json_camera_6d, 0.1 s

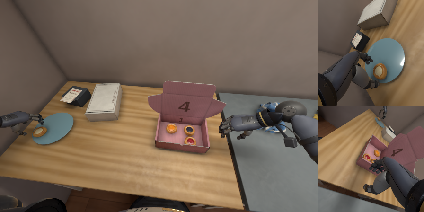R 325 136 572, 0 63 78, -98 -16 13, 52, tips 15 13 124, 21 80 125, 4 81 125, -12 81 121, -27 83 109. L -661 114 666, -15 56 81, -53 65 -55, 65, tips 15 -7 124, 24 -87 126, 6 -87 125, -10 -40 66, -21 -39 59. Base. Head 3 50. Camera 655, 0 -64 -77
{"right": {"position": [0.325, 0.136, 0.572], "rotation": [-0.206, 0.760, -0.616, -0.979, -0.158, 0.132], "gripper": 0.052, "thumb": [0.015, 0.013, 0.124], "index": [0.021, 0.080, 0.125], "middle": [0.004, 0.081, 0.125], "ring": [-0.012, 0.081, 0.121], "little": [-0.027, 0.083, 0.109]}, "left": {"position": [-0.661, 0.114, 0.666], "rotation": [0.833, 0.514, -0.203, -0.532, 0.648, -0.545], "gripper": 0.065, "thumb": [0.015, -0.007, 0.124], "index": [0.024, -0.087, 0.126], "middle": [0.006, -0.087, 0.125], "ring": [-0.010, -0.040, 0.066], "little": [-0.021, -0.039, 0.059]}, "base": [0.000, 0.000, 0.000], "head": [0.052, 0.874]}

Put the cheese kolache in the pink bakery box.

{"right": {"position": [0.326, 0.136, 0.572], "rotation": [-0.206, 0.760, -0.616, -0.979, -0.158, 0.132], "gripper": 0.052, "thumb": [0.015, 0.014, 0.124], "index": [0.021, 0.080, 0.125], "middle": [0.004, 0.081, 0.125], "ring": [-0.012, 0.080, 0.121], "little": [-0.028, 0.083, 0.109]}, "left": {"position": [-0.661, 0.115, 0.667], "rotation": [0.833, 0.515, -0.202, -0.532, 0.647, -0.546], "gripper": 0.067, "thumb": [0.015, -0.005, 0.124], "index": [0.024, -0.089, 0.126], "middle": [0.006, -0.089, 0.125], "ring": [-0.010, -0.040, 0.065], "little": [-0.021, -0.039, 0.059]}, "base": [0.000, 0.000, 0.000], "head": [0.052, 0.874]}
